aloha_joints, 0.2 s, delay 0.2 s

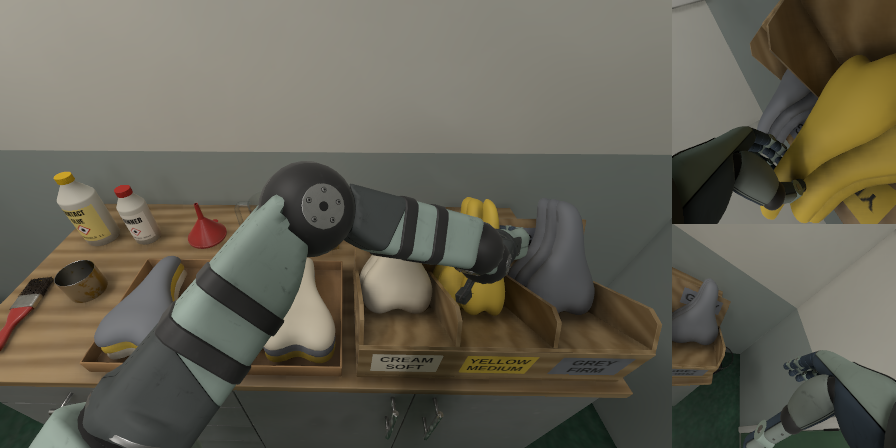R joints 167 -11 -57 96 -43 -39 15, 447 -413 1340, 0 -1 -100, 91 -42 1, 81, tips 13 -10 103, 18 89 104, 3 90 105, -11 90 102. L joints 120 -8 50 77 30 26 -91, 661 -84 1121, 81 32 -48, -36 93 2, 26, tips 12 -20 104, 17 -59 105, 3 -58 105, -10 -56 102. Torso joints 806. Base. Head 23 41. Camera 133 31 1548, 69 29 -66, 39 -92 0
[2.091, -0.146, 0.869, 1.350, 0.521, 0.446, -1.590, 0.32, 0.012, -0.020, 0.104, 0.017, -0.059, 0.105, 0.003, -0.058, 0.105, -0.010, -0.056, 0.102, 2.917, -0.193, -0.991, 1.675, -0.748, -0.682, 0.268, 1.00, 0.013, -0.010, 0.103, 0.018, 0.089, 0.104, 0.003, 0.090, 0.105, -0.011, 0.090, 0.102, 0.806, 0.000, 0.000, 0.000, 0.400, 0.716]

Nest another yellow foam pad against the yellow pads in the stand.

[2.059, -0.142, 0.848, 1.317, 0.486, 0.443, -1.620, 0.34, 0.012, -0.019, 0.104, 0.018, -0.060, 0.105, 0.003, -0.059, 0.105, -0.010, -0.057, 0.102, 2.917, -0.192, -0.992, 1.675, -0.748, -0.682, 0.268, 1.00, 0.013, -0.010, 0.103, 0.018, 0.089, 0.104, 0.003, 0.090, 0.105, -0.011, 0.090, 0.102, 0.806, 0.000, 0.000, 0.000, 0.399, 0.716]
